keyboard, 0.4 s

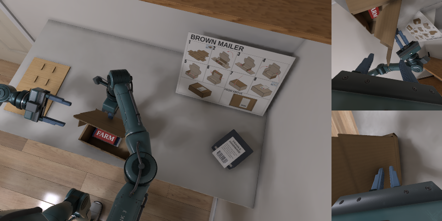R -208 840 306, -29 93 -23, 31 32 90, 16. L -364 768 279, 93 27 -26, 37 -51 78, 70. Base. Camera 1792, 0 93 36, 100 0 0

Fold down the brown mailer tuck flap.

R> a1 w1 L> d9 r6 s6 k1 l3
